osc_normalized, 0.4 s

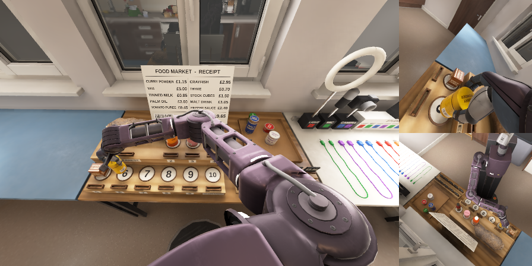R 505 153 142, -1 0 -100, 69 72 -1, 40, tips 13 13 105, 20 65 105, 5 65 105, -8 35 47, -18 35 42. Base. Head -28 51. Camera 119 -36 636, 56 -30 -77, -47 -88 0

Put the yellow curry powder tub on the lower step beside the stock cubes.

[0.007, 0.021, -0.118, -0.014, -0.002, 0.003, 0.39, 0.000, 0.000, 0.000, 0.000, 0.000, 0.000, 0.000, 0.000, 0.000, 0.000, 0.000, 0.000, 0.000, 0.000, 0.000, 0.000, 0.000, 0.000, 0.000, 0.000]
